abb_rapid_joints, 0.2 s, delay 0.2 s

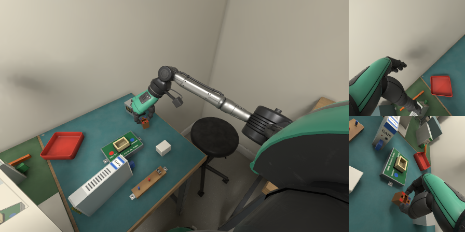R joints 41 41 -37 89 80 -74 -67, 517 -171 65, 20 -1 -98, 2 100 -1, 10, tips 15 29 124, 15 64 125, 6 44 63, -10 41 57, -21 40 52. L joints 76 36 -43 98 50 -101 40, 560 171 334, 0 0 -100, -100 0 0, 96, tips 15 12 123, 21 -106 124, 4 -106 125, -13 -107 122, -28 -104 102. Torso joints 318. Base. Camera 95 -43 526, 59 -38 -71, -52 -85 3
T_ROB_R: MoveAbsJ [41.2,40.6,-36.7,88.8,80.2,-74.2,-67.4], vmax, fine, tool0;
T_ROB_R: g_MoveTo 10.2;
T_ROB_R: Set_thumb [15.4,28.6,124.3];
T_ROB_R: Set_index [15.1,63.7,125.3];
T_ROB_R: Set_middle [6.4,43.8,63.4];
T_ROB_R: Set_ring [-9.7,40.9,57.4];
T_ROB_R: Set_little [-21.4,40.4,51.9];
T_ROB_L: MoveAbsJ [75.8,36.2,-43.2,97.8,49.6,-100.7,39.7], vmax, fine, tool0;
T_ROB_L: g_MoveTo 96.0;
T_ROB_L: Set_thumb [15.1,12.0,123.1];
T_ROB_L: Set_index [21.1,-105.7,124.2];
T_ROB_L: Set_middle [4.0,-106.2,125.3];
T_ROB_L: Set_ring [-12.5,-106.9,121.6];
T_ROB_L: Set_little [-28.1,-104.4,102.2];
Set_torso [318.0];
Set_base [0.0,0.0,0.0];

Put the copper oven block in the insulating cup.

T_ROB_R: MoveAbsJ [37.3,42.1,-37.1,101.0,66.7,-67.5,-40.2], vmax, fine, tool0;
T_ROB_R: g_MoveTo 0.0;
T_ROB_R: Set_thumb [17.2,49.3,118.3];
T_ROB_R: Set_index [19.2,43.7,117.9];
T_ROB_R: Set_middle [6.4,44.9,62.8];
T_ROB_R: Set_ring [-10.6,42.6,55.9];
T_ROB_R: Set_little [-21.4,41.3,50.9];
T_ROB_L: MoveAbsJ [75.8,36.2,-43.2,97.9,49.6,-100.7,39.7], vmax, fine, tool0;
